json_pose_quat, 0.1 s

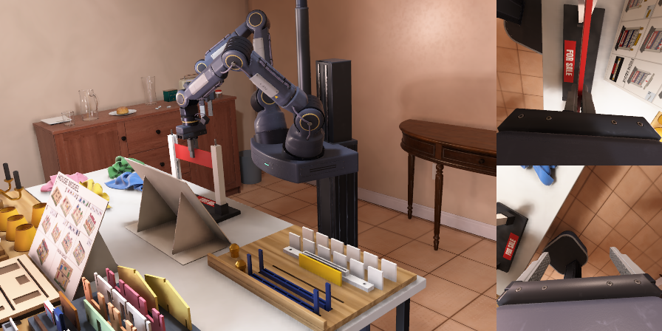R 269 -412 297, 0 0 -100, -52 -85 0, 110. L 434 -56 226, 0 0 -100, 93 36 0, 5. Base. Camera 865 1778 737, -32 -90 -29, -93 35 -7
{"right": {"position": [0.269, -0.412, 0.297], "rotation": [0.000, 0.962, -0.273, 0.000], "gripper": 0.110}, "left": {"position": [0.434, -0.056, 0.226], "rotation": [0.000, -0.565, -0.825, 0.002], "gripper": 0.005}, "base": [0.000, 0.000, 0.000]}

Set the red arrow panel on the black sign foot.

{"right": {"rotation": [0.000, 0.962, -0.273, 0.001]}, "left": {"position": [0.435, -0.056, 0.189], "rotation": [-0.001, -0.565, -0.825, 0.002], "gripper": 0.000}}
